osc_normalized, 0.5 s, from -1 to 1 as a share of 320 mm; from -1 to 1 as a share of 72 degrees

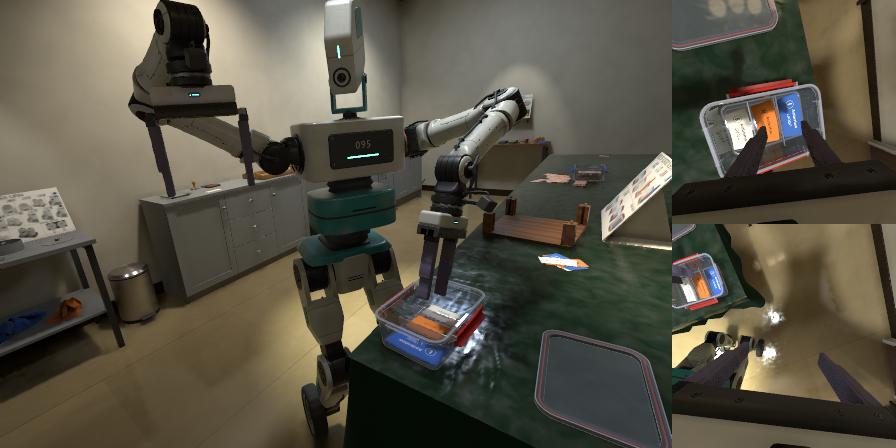R 347 -413 377, 0 0 -100, 0 -100 0, 128. L 489 -22 114, 13 -29 -95, 35 -88 31, 62. Base. Camera 970 -407 464, -89 33 -30, 37 93 -8

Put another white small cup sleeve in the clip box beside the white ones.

[0.000, 0.000, 0.000, 0.000, 0.000, 0.000, -1.00, -0.093, 0.486, -0.020, 0.078, -0.003, -0.116, 0.03, 0.000, 0.000, 0.000]
